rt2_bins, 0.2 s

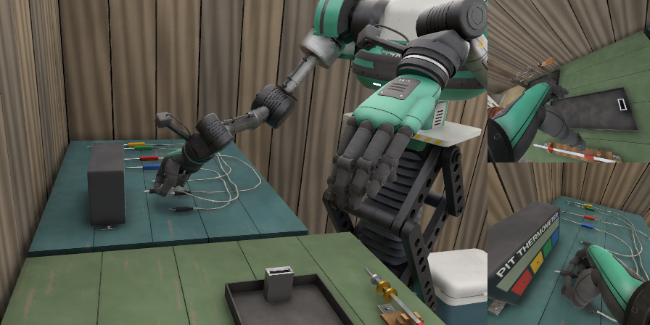R 550 -269 30, 44 -15 -88, -39 -92 -4, 1, tips 17 34 106, 19 56 108, 6 45 65, -10 42 57, -22 42 52. L 549 249 240, 0 0 -100, -100 0 0, 96, tips 15 12 123, 21 -106 124, 4 -106 125, -13 -107 122, -28 -104 102. Base. Camera 985 509 422, -63 -71 -33, -76 65 7

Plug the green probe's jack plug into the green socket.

0 127 105 131 131 127 118 254 128 128 128 128 128 128 128 128 128 128 128 128 128 128 128 128 128 128 128 128 128 0 128 128 128 128 128 128 128 128 128 128 128 128 128 128 128 128 128 128
